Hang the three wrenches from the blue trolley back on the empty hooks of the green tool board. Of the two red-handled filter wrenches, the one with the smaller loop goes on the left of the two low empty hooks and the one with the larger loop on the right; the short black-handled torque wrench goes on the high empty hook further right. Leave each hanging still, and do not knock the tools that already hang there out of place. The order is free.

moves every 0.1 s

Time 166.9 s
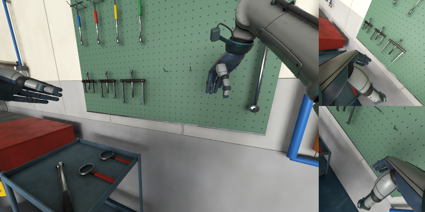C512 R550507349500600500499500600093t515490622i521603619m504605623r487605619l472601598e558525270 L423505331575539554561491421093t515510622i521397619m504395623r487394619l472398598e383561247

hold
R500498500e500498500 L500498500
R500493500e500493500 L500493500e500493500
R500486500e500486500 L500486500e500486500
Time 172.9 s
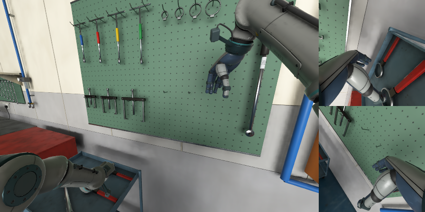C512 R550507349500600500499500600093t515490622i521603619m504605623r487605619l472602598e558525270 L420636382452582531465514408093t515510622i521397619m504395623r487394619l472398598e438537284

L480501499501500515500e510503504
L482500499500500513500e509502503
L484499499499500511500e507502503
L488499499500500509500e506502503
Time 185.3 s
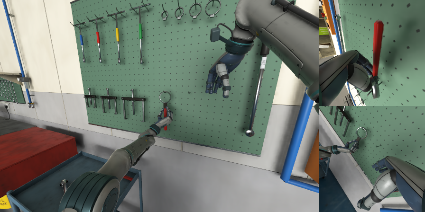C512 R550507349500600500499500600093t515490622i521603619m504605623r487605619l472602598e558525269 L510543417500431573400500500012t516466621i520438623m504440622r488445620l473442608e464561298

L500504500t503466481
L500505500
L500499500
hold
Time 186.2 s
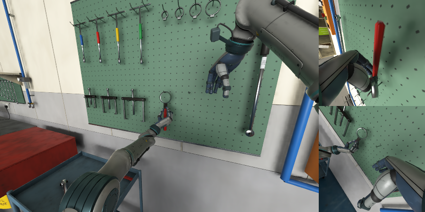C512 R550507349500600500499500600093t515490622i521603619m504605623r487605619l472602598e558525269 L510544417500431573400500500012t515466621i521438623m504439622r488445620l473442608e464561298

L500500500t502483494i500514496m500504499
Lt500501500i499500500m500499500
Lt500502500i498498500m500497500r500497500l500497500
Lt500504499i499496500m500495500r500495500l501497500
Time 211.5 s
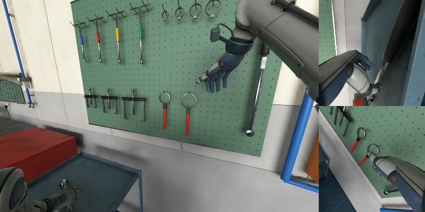C512 R550507349500600500499500600000t564596580i523589610m504592616r486587611l467577596e558525269 L379655361453575547431503427050t515485622i521420623m504420623r487419619l472418606e422549288

L501521500
L500513500
hold
hold
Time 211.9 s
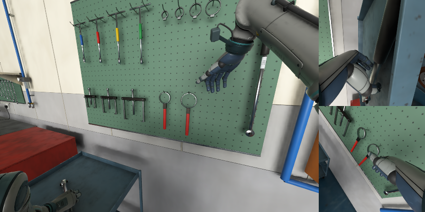C512 R550507349500600500499500600000t564596580i523589610m504592616r486587611l467577596e558525270 L379660361453574548431503427050t515485622i521420623m504420623r487419619l472418606e420553290

hold
hold
L500502500
L500504500
L500505500
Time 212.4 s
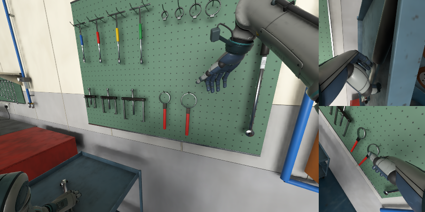C512 R550507349500600500499500600000t564596580i523589610m504592616r486587611l467577596e558525270 L379661361453574548431503427050t515485622i521420623m504420623r487419619l472418606e420554290

L500505500
L500505500
L500500500
Li501500500
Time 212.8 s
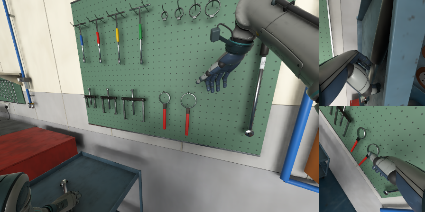C512 R550507349500600500499500600000t564596580i523589610m504592616r486587611l467577596e558525270 L379661361453574548431503427050t515485622i521420623m504420623r487419619l472418606e420555290

hold
hold
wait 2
Lt500495500i500506500m500504500r500505500l500505501
hold
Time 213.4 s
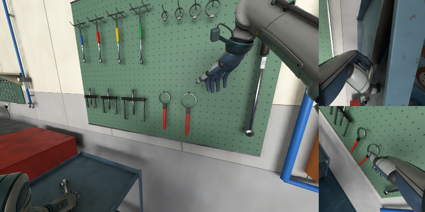C512 R550507349500600500499500600000t564596580i523589610m504592616r486587611l467577596e558525270 L379661361453574548431503427045t515483622i521422623m504422623r487422619l472421607e420555290

Lm500504500r500505500l500505501
L500500500i500505500m500504500r500505500l500505501
Lm500504500r500505500l500506500
Lt500497500i500505500m500504500r500505500l500505500
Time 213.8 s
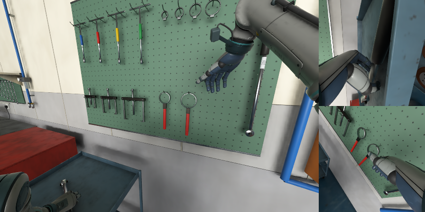C512 R550507349500600500499500600000t564596580i523589610m504592616r486587611l467577596e558525270 L379661361453574548431503427037t515480622i521427623m504427622r487428619l473428608e420554290

Lt500496500i500505500m500504500r500505500l500505500
Lt500495500i500505500m500504500r500505500l500507500
Lt500495500i500505500m500504500r500505500
Lt500495500i501506500m500504501r500505500l500505500
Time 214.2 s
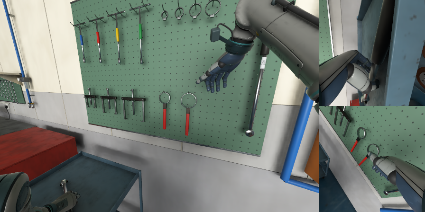C512 R550507349500600500499500600000t564596580i523589610m504592616r486587611l467577596e558525270 L379661361453574548431503427027t515474622i520433623m504432623r487435619l473435608e420554290

Lt500495500i501506500m500504501r500505500l500504500
Lt500495500i500507499m500505500r500505500l500504500
Lt500495500i500506499m500506500r500505500l500504500
Lt500495500i500505499m500506500r500505500l500504500
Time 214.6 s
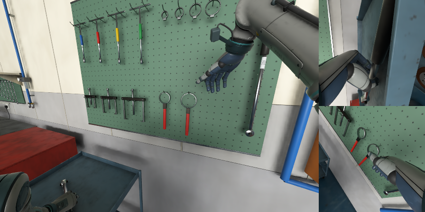C512 R550507349500600500499500600000t564596580i523589610m504592616r486587611l467577596e558525270 L379661361453574548431503427015t515469622i521439622m504438623r487441619l472440608e420554290

Lt500499500i500505499m500506500r500505500l500505500
Lt500498499i500501500m500502499
Lt502482493i500507498m500506497l500501500
Lt504467484i499515495m500510495
Lt505460477i499521492m501514493
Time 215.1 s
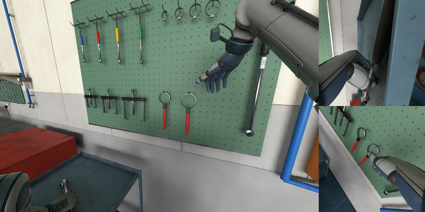C512 R550507349500600500499500600000t564596580i523589610m504592616r486587611l467577596e558525270 L379661361453574548431503427011t516467622i521442622m504439623r487445619l473444607e420554290

Lt504465481i499518493m501513494
Lt503473487i500513495m501511495
Li501513496
Li501513496
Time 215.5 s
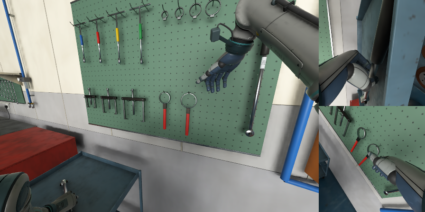C512 R550507349500600500499500600000t564596580i523589610m504592616r486587611l467577596e558525270 L379661361453574548431503427010t516466622i519442622m504439623r487445619l473444607e420554290

L500498500
L500489500
L500479500
L502466500500499499500t501468484i500515495
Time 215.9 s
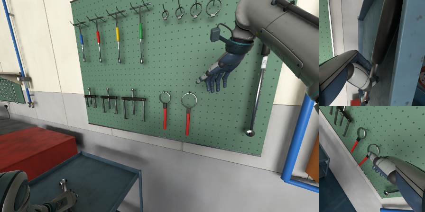C512 R550507349500600500499500600000t564596580i523589610m504592616r486587611l467577596e559525269 L380659361453575547431503427010t518467622i520443622m504440623r487445619l473444607e421552288

L505458498500498497500t501465481i500517494m501511495
L507460497500496493500t501462478i499518493m501512495
L508468496499494489500t501461477m500512494
L509477496498494488500i496516494m500513494
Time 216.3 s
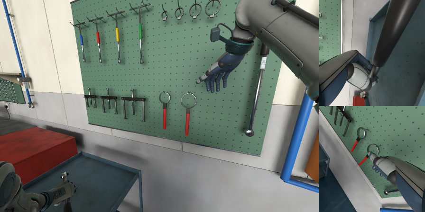C512 R550507349500600500499500600000t564596580i523589610m504592616r486587611l467577596e558525270 L382643360458580544436509423010t516467622i523445621m505439623r487445619l473444607e424542283

R498501501500500501500 L509480496498493488500
R493506503501500504500 L510482495498493487500
R487513506501501508500 L511481496498493487500
R479520510502502513500 L511480495498493488500
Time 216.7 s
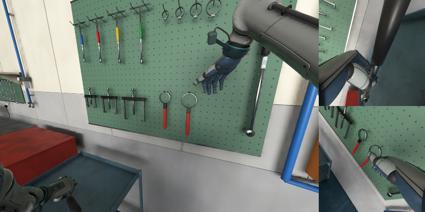C512 R547510351494600500499500600000t564596580i523589610m504592616r486587611l467577596e562523265 L386637358470588537448518417010t516467622i519444621m504440623r487445619l473444607e427536279

R472525514502502516500 L510481495498493488500
R468528516502502518500 L509482496498493488500
R466530517503502519500 L509483496498494488500
R466530517503502519500 L509483495498494487500
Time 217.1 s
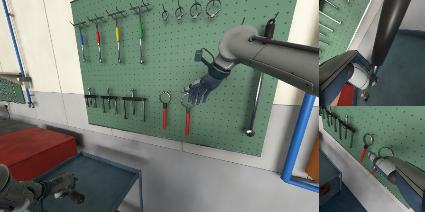C512 R532522357469595503503497600000t564596580i523589610m504592616r486587611l467577596e568521259 L391630356483593532461523411010t516467622i519444621m504440623r487445619l473444607e430533275

R466531516503502519500 L510482495498493487500
R466531516503502519500 L510482495498493488500
R466531515503502519500 L509483495499493488500
R466531512503502519500 L509484496499493488500
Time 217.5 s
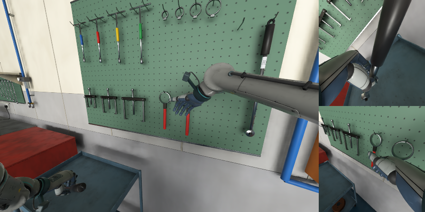C512 R515536365444583508506495600000t564596580i523589610m504592616r486587611l467577596e572522258 L395624355498596529476527407010t515467622i519444621m504440623r487445619l473444607e433530273

R465531508503503519500 L509487495498493488500
R465531503503503519500 L509488495498493487500
R466531499503502519500 L508488495498493487500
R465532496503502519500 L508488495498494488500
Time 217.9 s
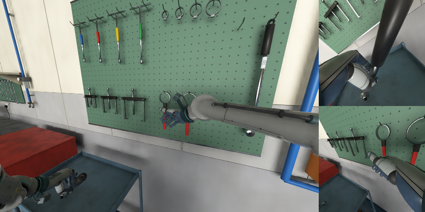C512 R499549367424564513511494599000t564596580i523589610m504592616r486587611l467577596e574523259 L399620353514595526492528404010t515467622i519444621m505440623r487445619l473444607e436528271

R465533492502502519500 L509488495498494488500
R465532488502502519500 L509489495498493488500
R466531485502502519500 L509489495498493488500
R465532481503502519500 L509489494498493488500e502496493
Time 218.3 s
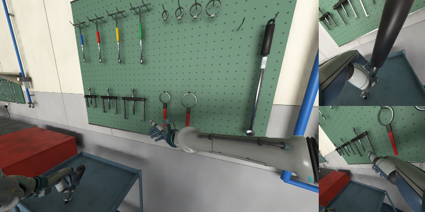C512 R483563362410540517516495599000t564596580i523589610m504592616r486587611l467577596e576527265 L404616351529592526507525403009t514467622i519444621m505440623r487445620l473444607e438526269

R465531479503502518500e497513525 L508490494498493488500
R464532476502502518500e489514528 L508490495498493487500
R463532476502502519500 L508492495498493487500
R464532477502502519500 L507494495498493488500
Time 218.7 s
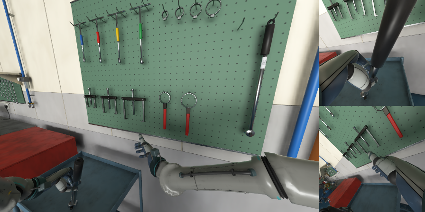C512 R467575352403514520520496598000t564596580i523589610m504592616r486587611l467577596e572533277 L408613349543586527522519404009t514467622i519444621m505440623r487445620l473444607e439525267

R463531477502502518500 L507495496498494488500
R461529478502502518500 L507496495498494488500
R457525481502502516500 L506497495499493488500
R455517488502501513500 L506498495499493488500
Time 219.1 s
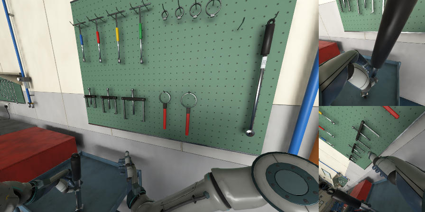C512 R453586344403491523523499597000t564596580i523589610m504592616r486587611l467577596e554544291 L411612348554579529533513406009t514467622i519445621m505440623r487445620l473444607e440524265

R455509495502501510500 L507498495498493488500e506501504
R458501501 L507498496498494488500e512503508
R463494506 L506498496498495490500t507462478r500502499
R472493507 L504497497499496493500
